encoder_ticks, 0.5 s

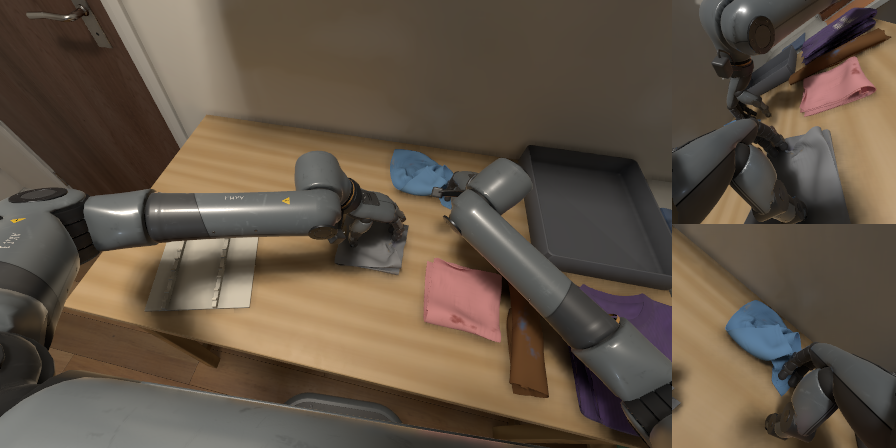R joints 19 39 -36 106 14 -72 51, 592 -197 19, 1 -1 -100, 100 -8 1, 49, tips 17 14 123, 27 80 125, 6 80 124, -16 80 121. L joints 48 48 -70 116 53 -46 12, 481 -22 29, 1 -3 -100, -40 92 -3, 72, tips 17 -2 123, 28 -91 125, 6 -91 125, -17 -91 121. Torso joints 596. Base. Head 8 55. Camera 121 10 580, 57 8 -82, 14 -99 0
2266,2490,1644,3260,2210,1229,2631,49,17,14,123,27,80,125,6,80,124,-16,80,121,2589,2599,1251,3371,2650,1524,2187,72,17,-2,123,28,-91,125,6,-91,125,-17,-91,121,596,0,0,2048,2138,2674

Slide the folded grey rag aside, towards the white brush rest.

2266,2489,1642,3257,2211,1229,2630,50,17,14,124,27,80,124,6,80,124,-16,81,121,2587,2596,1249,3367,2647,1526,2185,71,17,-2,123,28,-91,125,6,-91,125,-17,-91,121,596,0,0,2048,2139,2674
